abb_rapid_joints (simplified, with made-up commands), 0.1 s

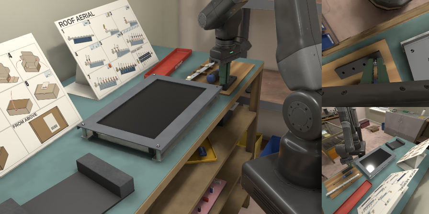R joints -8 31 98 0 51 -13, 494 -4 41, 0 0 -100, -36 93 0, 7. Torso joints 354. Base. Camera -507 599 549, 83 -30 -47, -36 -93 -4
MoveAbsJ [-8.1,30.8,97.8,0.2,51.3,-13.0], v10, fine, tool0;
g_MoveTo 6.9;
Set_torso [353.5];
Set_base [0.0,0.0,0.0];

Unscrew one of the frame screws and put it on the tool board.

MoveAbsJ [-8.1,31.7,98.2,0.2,49.9,-13.0], v60, fine, tool0;
g_MoveTo 0.0;
Set_base [-0.1,0.0,0.0];
